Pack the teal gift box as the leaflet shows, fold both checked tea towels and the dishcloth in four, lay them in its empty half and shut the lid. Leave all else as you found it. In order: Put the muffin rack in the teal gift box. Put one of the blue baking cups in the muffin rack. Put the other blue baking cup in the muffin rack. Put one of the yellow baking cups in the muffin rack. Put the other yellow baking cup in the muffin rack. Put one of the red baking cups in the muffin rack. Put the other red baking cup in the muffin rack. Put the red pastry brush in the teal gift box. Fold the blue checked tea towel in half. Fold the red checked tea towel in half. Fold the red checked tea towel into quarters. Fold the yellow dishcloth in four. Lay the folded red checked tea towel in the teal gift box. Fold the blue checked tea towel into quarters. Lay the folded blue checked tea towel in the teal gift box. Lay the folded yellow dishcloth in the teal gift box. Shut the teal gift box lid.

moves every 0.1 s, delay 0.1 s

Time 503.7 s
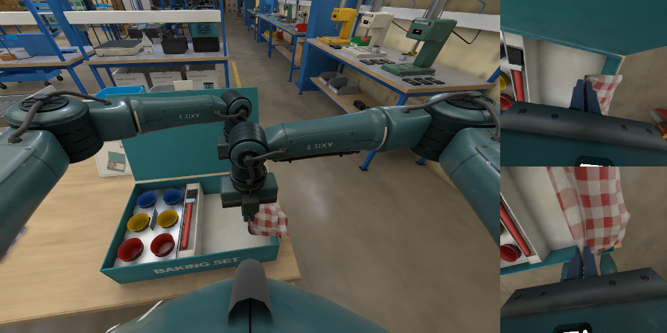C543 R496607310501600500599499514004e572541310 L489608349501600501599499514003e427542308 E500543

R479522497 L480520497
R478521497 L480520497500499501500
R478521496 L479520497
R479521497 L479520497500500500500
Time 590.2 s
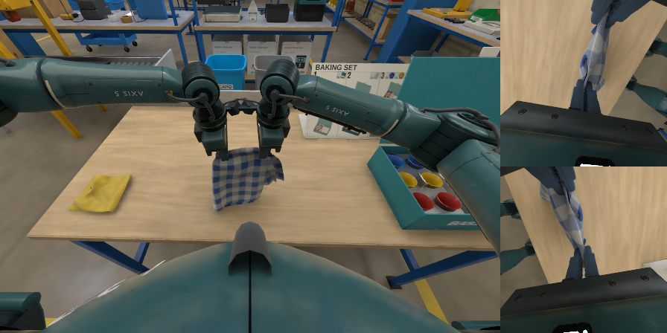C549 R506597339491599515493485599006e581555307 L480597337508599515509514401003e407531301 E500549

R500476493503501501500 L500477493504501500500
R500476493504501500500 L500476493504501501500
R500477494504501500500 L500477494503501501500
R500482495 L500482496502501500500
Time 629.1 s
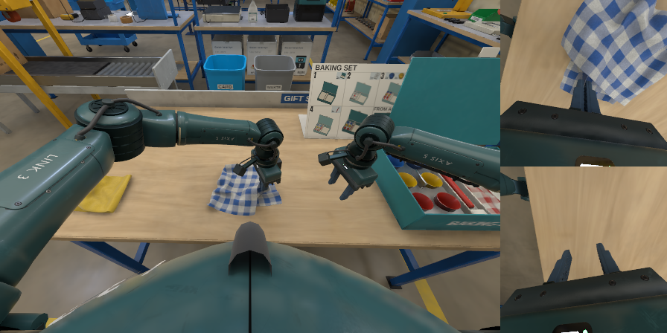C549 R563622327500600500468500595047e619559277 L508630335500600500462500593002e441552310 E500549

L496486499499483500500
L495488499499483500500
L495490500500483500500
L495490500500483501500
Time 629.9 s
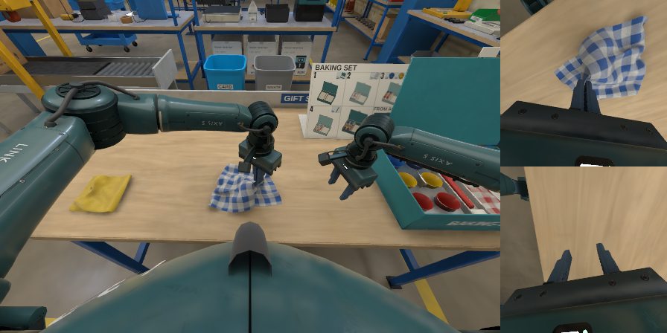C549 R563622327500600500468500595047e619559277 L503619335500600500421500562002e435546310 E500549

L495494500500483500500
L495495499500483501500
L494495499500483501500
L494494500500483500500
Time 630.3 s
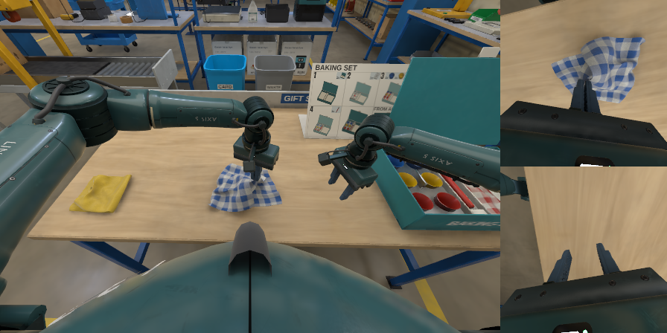C549 R563622327500600500468500595047e619559277 L501616334500600500407500536002e431544310 E500549

L494494500500483500500
L494495500499484500500
L494495500499484500500
L493495500500483500500
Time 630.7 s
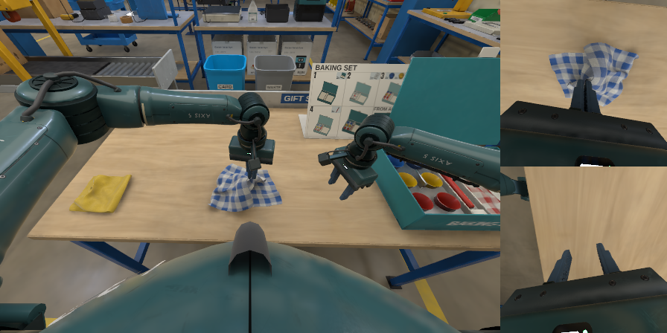C549 R563622327500600500468500595047e619559277 L498614334500600500401500515002e429543309 E500549

L494495500500483501500
L494496500500483501500
L494497500500483500500
L493497499500483500500
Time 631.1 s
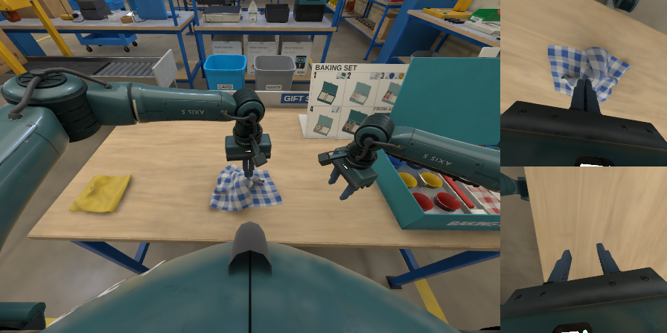C549 R563622327500600500468500595047e619559277 L495612334499600500401499485002e426542309 E500549

L494497499500483500500
L494498500500483500500
L494499500499483500500
R499500500 L494499500499483500500
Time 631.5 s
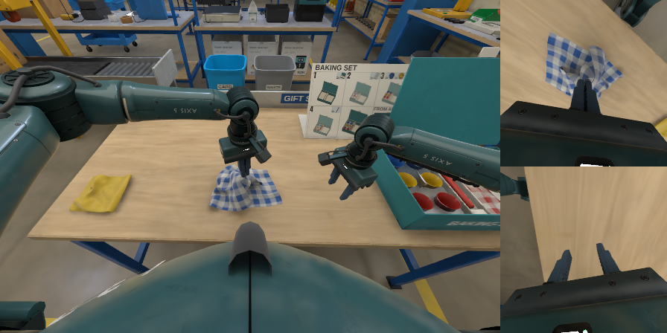C549 R563622327500600500468500595047e619559277 L492611334500600500408500460002e423541308 E500549

R494501500 L494500500500483500500
R487502501500501500500 L494500500500483500500
R480503501 L494500500499483499500
R476503502500501500500 L494500500499483499500e493498498
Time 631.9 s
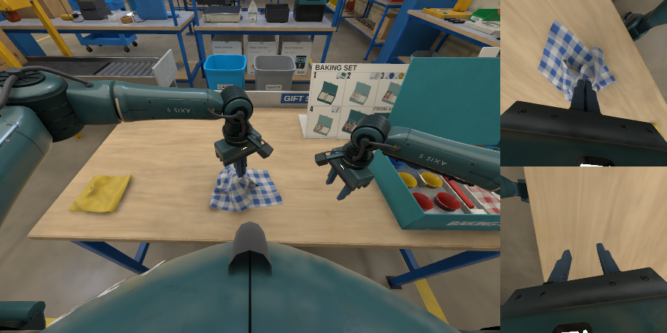C549 R559623327500600500469500595047e616561280 L490611334500600500422500438002e420541307 E500549

R473504501500501500500 L494500499499483499500e493497498
R473505501500501500500 L494500500500484500500
R473505501500501500500 L494500500500484500500
R474504501500501500500 L494500500499483499500
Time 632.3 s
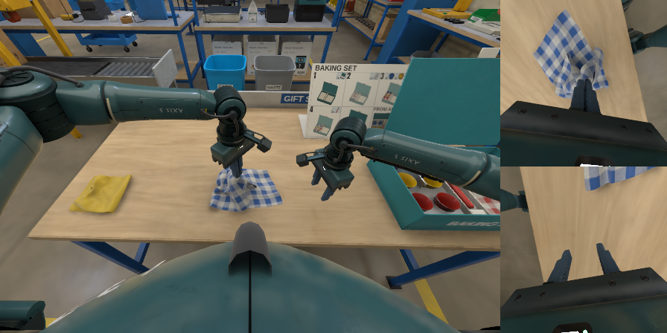C549 R549625328500600500470500596047e611564285 L488611334502600499437501422002e418541307 E500549

R474504501500501500500 L494500500499483499500
R473505501500501500500 L494500500499483499500
R473506500500501500500 L494500501499483499500
R474505500 L494500501499483500500
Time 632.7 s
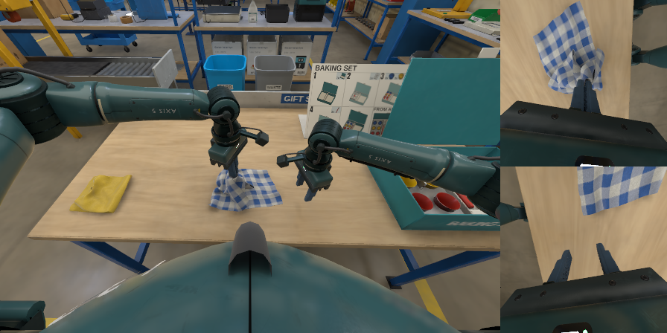C549 R536627328501600500472500596047e600568293 L485611334504600499462501407002e414541305 E500549

R474505501500501500500 L494500500500483500500
R474505501 L494500500500484499500
R479504500500501501500 L495500501499487499500
R486503500 L497500501499491500500
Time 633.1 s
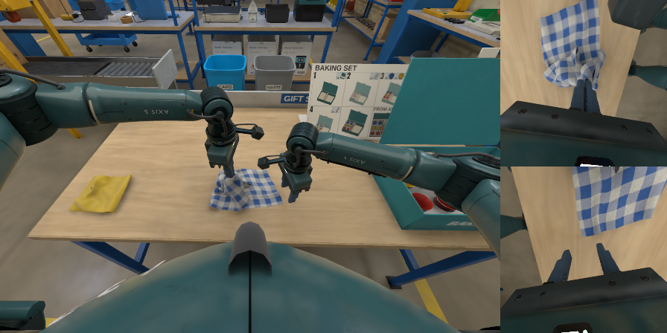C549 R526629328501600500473501596047e594570296 L482611334505600500483501401002e412541304 E500549

R493502500 L499500500500495500500
hold
hold
hold
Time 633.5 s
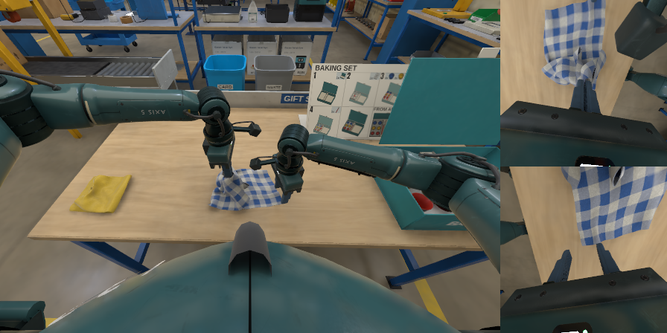C549 R522630328500600500474500596047e591571297 L481611334505600500492500400002e411541304 E500549

hold
R500503500
R500507500
R499510501
R499513501
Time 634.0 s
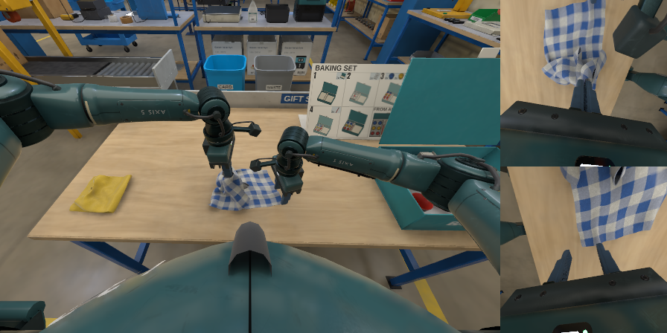C549 R522632328500600500474500596047e591572297 L481611334505600500492500400002e411541304 E500549

R499514500
R500514500
R500514500
R500513500
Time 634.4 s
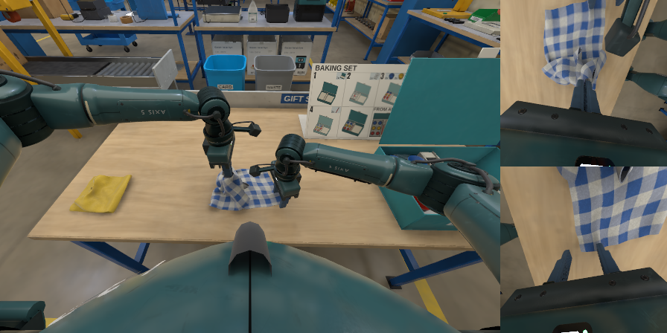C549 R522638328500600500474500596047e590574297 L481611334505600500492500400002e411541304 E500549

R500510500
R500507500
R500504500
hold
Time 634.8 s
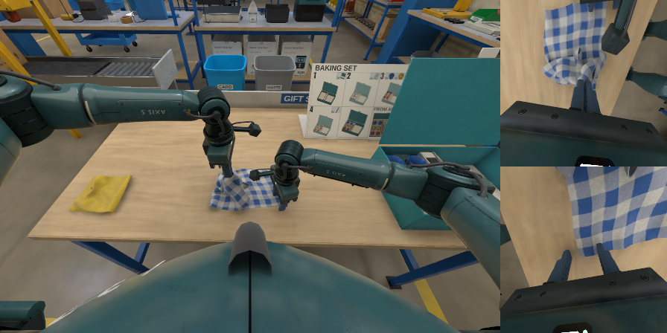C549 R522642328500600500474500596047e589576296 L481611334505600500492500400002e411541304 E500549

hold
R500500500
R500501500
R500503500
R500504500
R500503500
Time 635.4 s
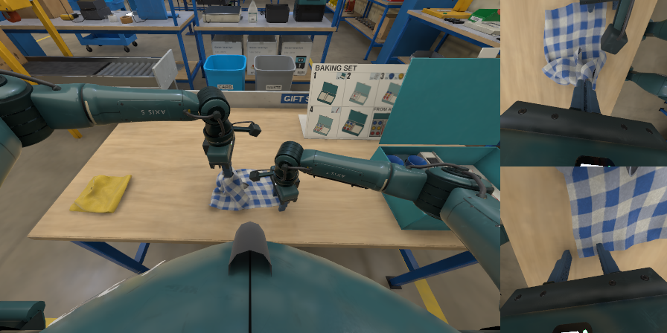C549 R522643328500600500474500596047e589577296 L481611334505600500492501400002e411541304 E500549

R500504500
R500504500500500499494
R500503500
R500503501499500500493
R500503501
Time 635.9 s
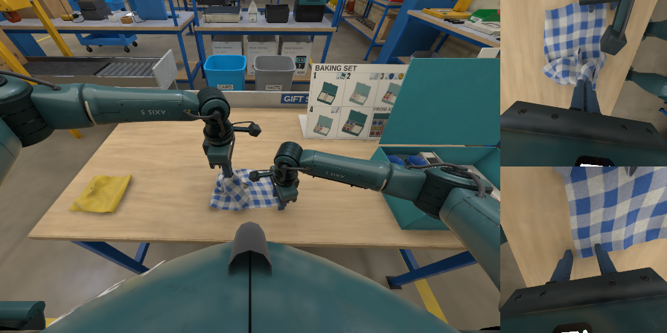C549 R522643329500600501474499596038e589577296 L482611334505600500492501400002e411541304 E500549

R500503501499500500495
R500503502
R500503502499500500496
R500503503
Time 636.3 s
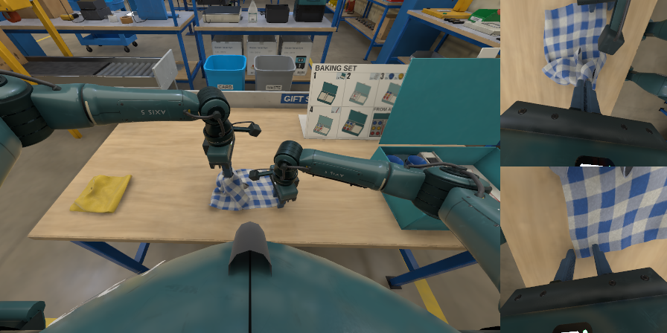C549 R522643329500600500474500596032e588577296 L481611334505600500492501400002e411541304 E500549

R500503502499500499496
R499504502
R500503502500500500496
R500503502
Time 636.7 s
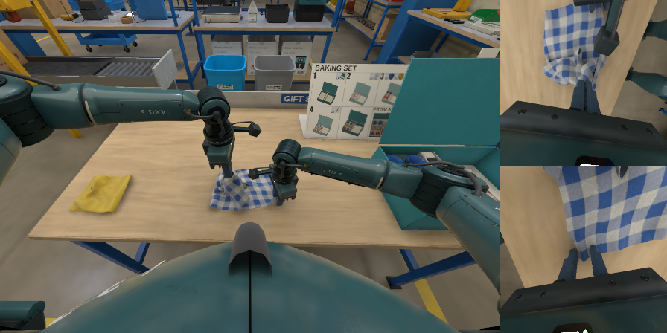C549 R521643331500600500473500596021e587577297 L481611334505600500492501400002e411541304 E500549

R500503502499500500496
R500503502
R500503502499500500496
R500504503
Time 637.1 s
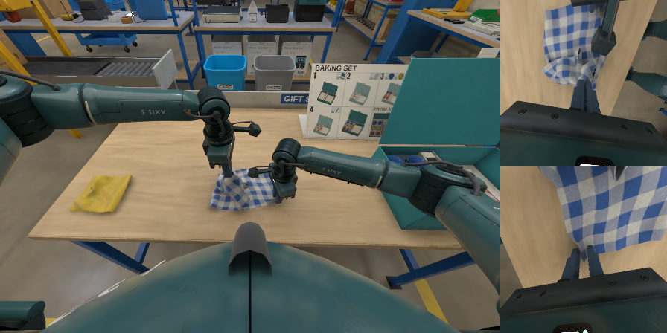C549 R521643332500600500473500596012e587576297 L481611334505600500492501400002e411541304 E500549

R500503502500500500497
R500503502
R500503502500500499497
R500503502
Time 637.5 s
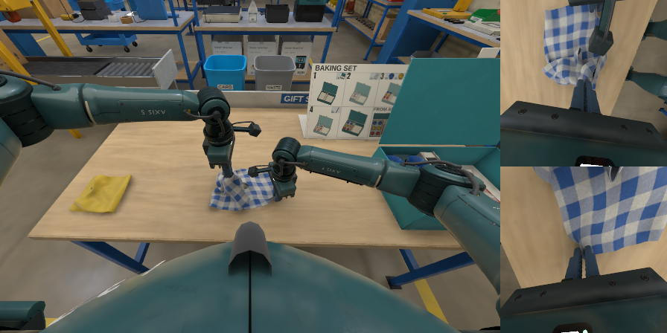C549 R521643332500600500473500596007e586576297 L481611334505600500492501400002e411541304 E500549

R500503502
hold
hold
hold
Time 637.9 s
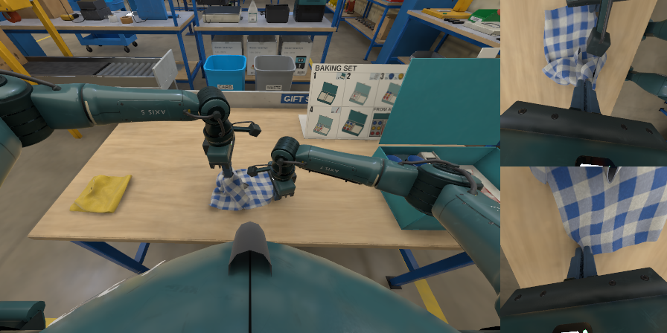C549 R520643333500600500473500596002e586576298 L481611334505600500492501400002e411541304 E500549

hold
hold
hold
R500504500
hold
hold
R501503500
hold
hold
hold
hold
hold
hold
R500504500
hold
R501503500
hold
hold
hold
hold
R500504500
hold
hold
R501503500
hold
hold
hold
hold
hold
R500504500
hold
hold
R501503500
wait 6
R501504500
hold
hold
R501503500
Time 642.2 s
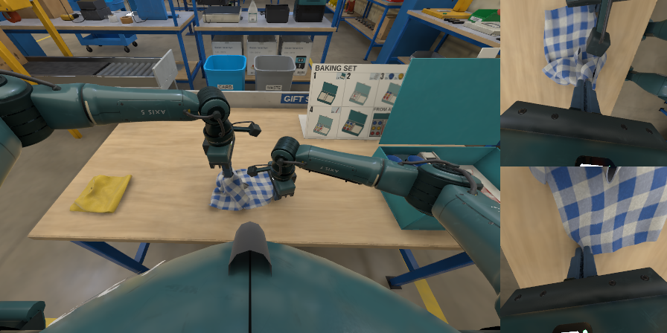C549 R520643333500600500473500596002e586576298 L481611334505600500492501400002e411541304 E500549

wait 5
R501504500
hold
hold
R501503500
hold
hold
R502496500499501500500 L500499500
R503488500499502500500 L500498501500499501500
R503478502500502500500 L499496501
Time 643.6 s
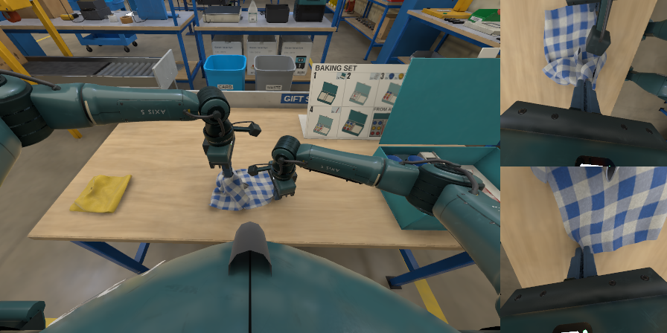C549 R521640333500600500474501597002e586575298 L481611334505600500493501400002e411541304 E500549

R505472501500502500500 L499494501500498501500
R506470502500503500500 L499492501
R507470502500503500500 L499491501
R507470503500502500500 L499491502500499501500
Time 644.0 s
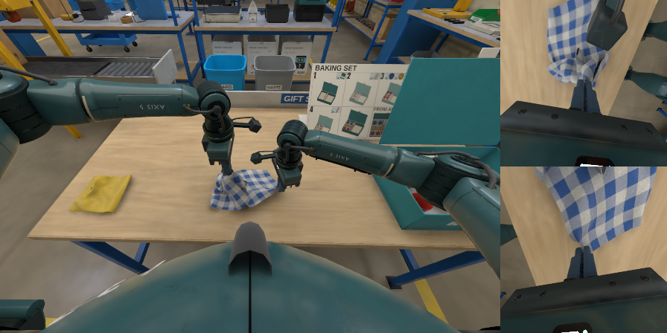C549 R523630334500600500478500598002e589572298 L481608335504600500494500400002e411539304 E500549

R508470503500502500500 L499490502500498501500
R510470505501502500500 L499488503501498501500
R512470506501502500500 L499486504
R513469508501502500500 L499484504501499501500
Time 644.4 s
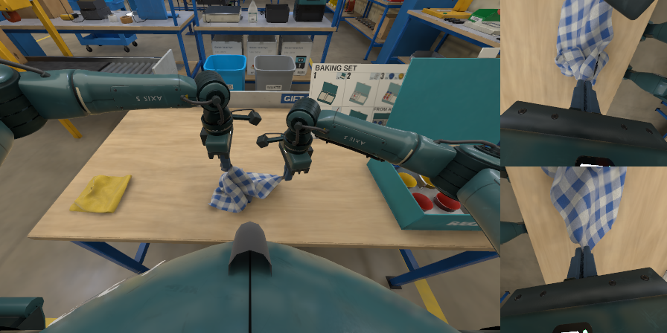C549 R528614336500600501481499598002e593564299 L480602336503600501497501400002e411536304 E500549

R514470509501502500500 L499483505501499501500
R514471510501503500500 L499482506501499501500
R514470511501503500500 L499480507501499501500
R513469511501502500500 L499479507502499501500
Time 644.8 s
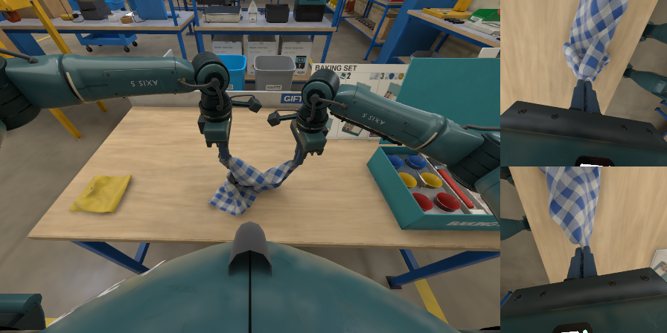C549 R533603340500600503485497599002e596560299 L480595338501600503498503400002e412533304 E500549

R512469511501502500500 L499478507
R510468511502502500500 L499477508502500501500e503484498
R508467511503502500500e503477502 L499476508502499501500e503484498
R506466510503502500500e502472502 L499473509503499501500
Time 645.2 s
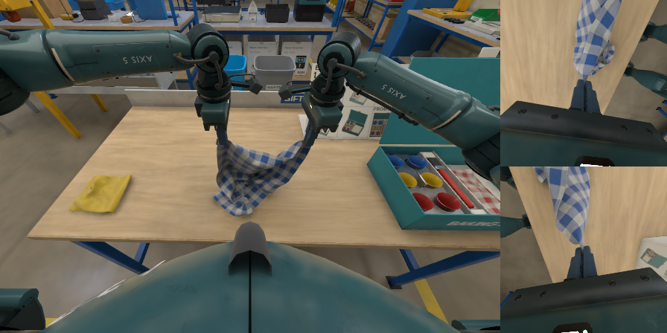C549 R538589345500600505487495599002e597553299 L479585341500600506499506400002e413528303 E500549

R505465511504502501500e502473501 L499470510505500500500
R504464511505502501500e501473500 L498468511505500500500e499493497
R504463512505503500500e500474500 L499467511505500500500e503484496
R504463512505503500500 L499465512505500501500e506479496
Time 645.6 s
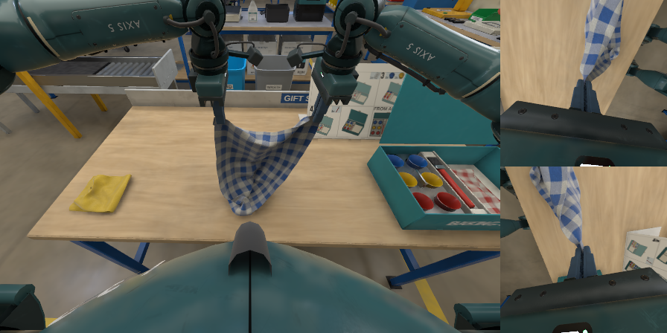C549 R540573350499599512491488599002e598541300 L479571346500599512499512401002e414522302 E500549

R503464511505502500500e496476500 L499465512505500501500
R502465511506502501500e498475498 L499466511505500500500
R501466510506502501500e496478499 L499467511506500500500
R501467509506501500500 L500468510506500500500
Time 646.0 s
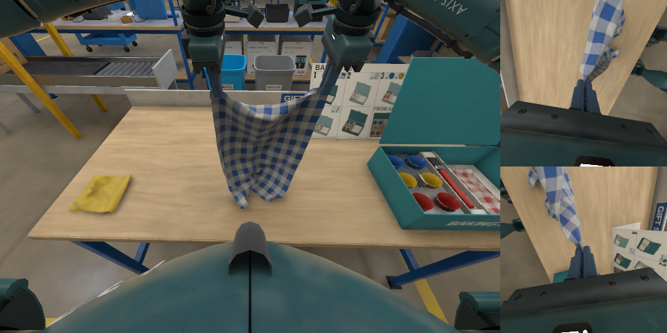C549 R541556355499598521495479598002e596528300 L478555352499598521499521402002e416513300 E500549

R501468509506500500500 L500469509507500500500
R500469508506500500500 L500470508507500501500
R500470508507500500500 L499470508507500501500
R500471508507500500500 L500470508506500500500
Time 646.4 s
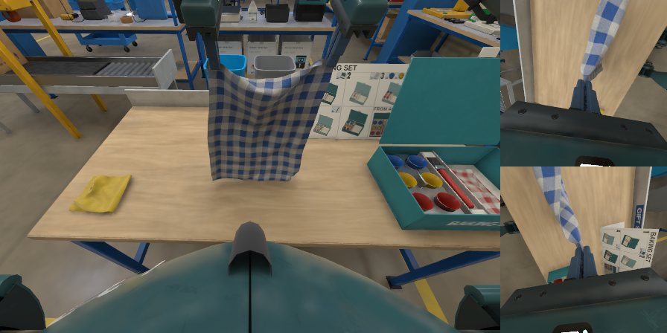C549 R541543359499596528495472596002e594523300 L478543355498596529498529404002e418509299 E500549

R501473507506500500500 L500472507506500500500
R500479505505500500500 L500478505505500500500
R500485503504500500500 L500485504504500500500
R500493502 L499492502
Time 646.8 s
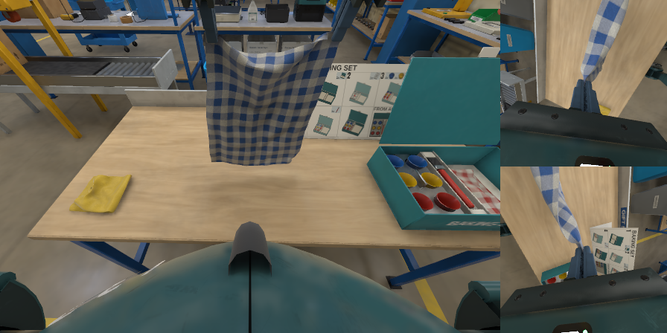C549 R541533361498593536495464593002e592518299 L478532357498593536498536407002e420504297 E500549

R500498501 L500498501
hold
R500500500
hold
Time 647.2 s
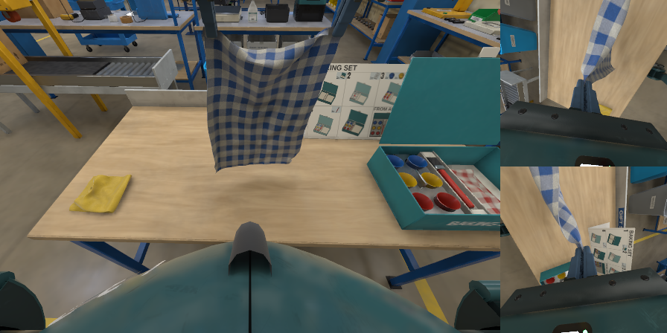C549 R541532362498593537495463593002e592518299 L478531358498593537498537407002e421503297 E500549

hold
hold
hold
hold
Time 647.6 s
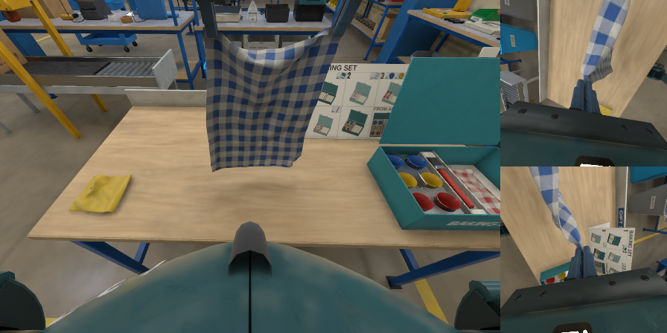C549 R541532362498593537495463593002e592518299 L478531358498593537498537407002e421503297 E500549

hold
hold
hold
hold
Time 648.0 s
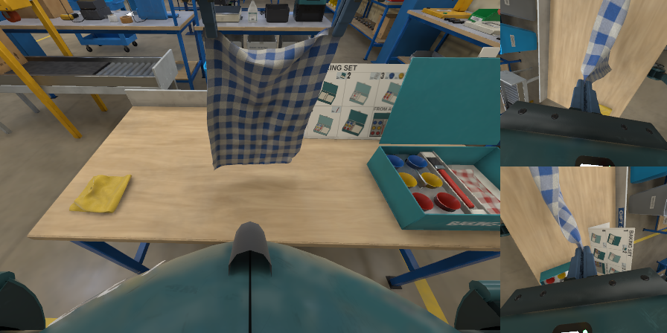C549 R541532362498593537495463593002e592518299 L478531358498593537498537407002e421503297 E500549

hold
hold
hold
hold
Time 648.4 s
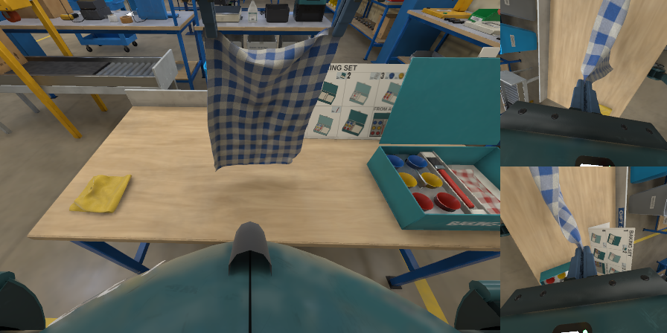C549 R541532362498593537495463593002e592518299 L478531358498593537498537407002e421503297 E500549

hold
hold
hold
hold
hold
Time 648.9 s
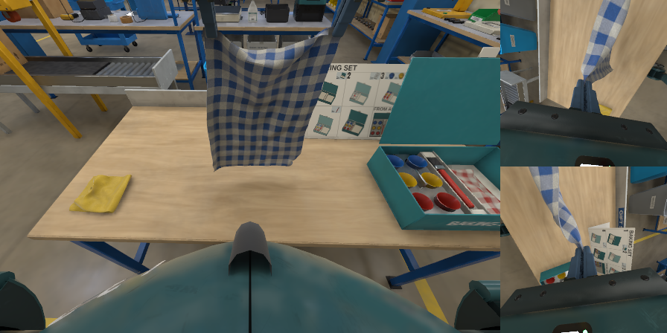C549 R541532362498593537495463593002e592518299 L478531358498593537498537407002e421503297 E500549

hold
hold
hold
hold
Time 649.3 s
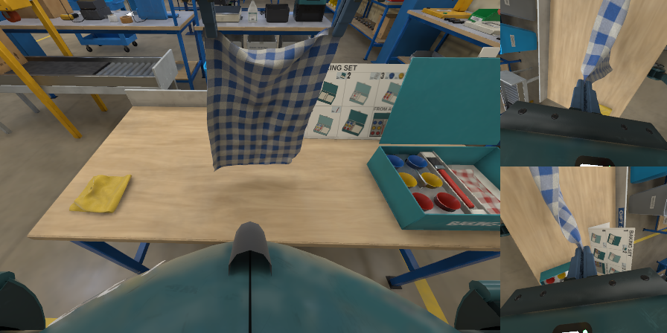C549 R541532362498593537495463593002e592518299 L478531358498593537498537407002e421503297 E500549

R500500501 L499500501
R500501508501500501500 L498502508501500500500
R501502516502500501500 L497505516502500500500
R501504523502500500500 L497508523503500500500
